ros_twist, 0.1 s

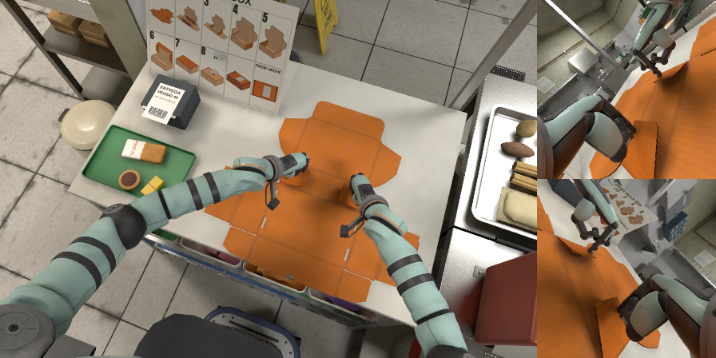R 588 -148 31, 27 15 -95, 84 45 31, 0, tips 18 37 68, 15 40 105, 5 37 62. L 591 -9 33, 25 -18 -95, -77 56 -31, 0, tips 18 -37 67, 14 -41 105, 5 -37 62. Base. Camera 182 -89 978, 35 15 -93, 36 -93 -2

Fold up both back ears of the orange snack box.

right_twist: {linear: {x: -0.016, y: -0.052, z: 0.136}, angular: {x: -0.02, y: -0.03, z: -0.05}}
right_gripper: {position: 0.000}
right_thumb: {thumb_x: 0.000, thumb_y: 0.000, thumb_z: 0.000}
right_index: {index_x: 0.000, index_y: 0.000, index_z: 0.000}
right_middle: {middle_x: 0.000, middle_y: 0.000, middle_z: 0.000}
left_twist: {linear: {x: -0.013, y: 0.052, z: 0.137}, angular: {x: 0.00, y: 0.00, z: 0.00}}
left_gripper: {position: 0.000}
left_thumb: {thumb_x: 0.000, thumb_y: 0.000, thumb_z: 0.000}
left_index: {index_x: 0.000, index_y: 0.000, index_z: 0.000}
left_middle: {middle_x: 0.000, middle_y: 0.000, middle_z: 0.000}
cmd_vel: {linear: {x: 0.000, y: 0.000}, angular: {z: 0.00}}
